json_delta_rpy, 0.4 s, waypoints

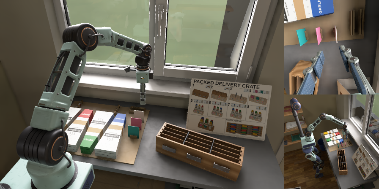R 585 -185 197, 0 0 -100, 98 17 0, 42. Base. Camera -342 -384 846, 82 18 -55, 21 -98 -1

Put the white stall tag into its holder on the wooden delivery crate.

{"arm": {"position": {"x": 19.4, "y": 29.1, "z": -47.9}, "rotation": {"roll": 0.0, "pitch": 0.1, "yaw": -10.7}}, "base": {"forward": -0.2, "left": -0.2, "turn_left": 0.0}}
